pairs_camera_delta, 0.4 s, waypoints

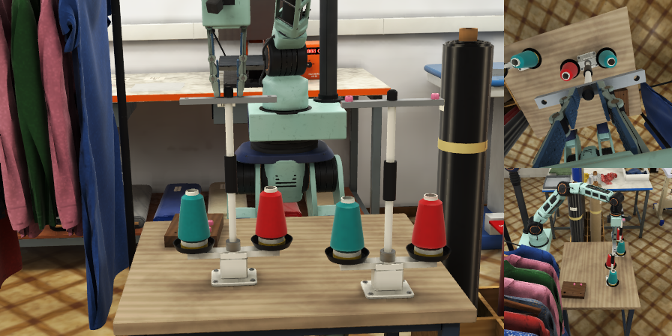R -49 -170 1505, 2 96 26, -100 3 -2, 34. Base. Camera 656, -2 -97 -26

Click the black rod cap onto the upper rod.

position x=+0 y=-13 z=-3 rotation rx=-0.5 ry=+0.0 rz=+0.1 | base forward=+0 left=+0 turn_left=+0.0
